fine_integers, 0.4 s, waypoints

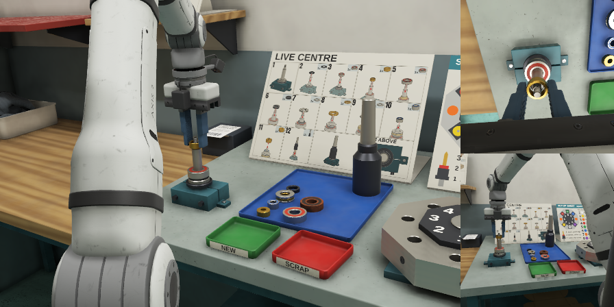R 524 290 139, 0 0 -100, 5 -100 0, 28. Base. Camera -217 -379 446, 75 58 -32, 60 -80 -6
52400,28984,13930,-31398,-842,-14,2769,0,0,0

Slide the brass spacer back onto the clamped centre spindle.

52334,28920,10893,-31400,-846,-5,7,-1,0,0
